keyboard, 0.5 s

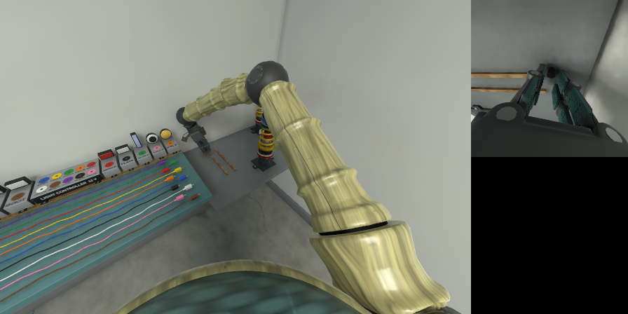R -179 590 737, 30 95 10, -27 -1 96, 23. Base. Camera 1342, 0 67 74, 100 0 0

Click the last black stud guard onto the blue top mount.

> a1 f5 w1
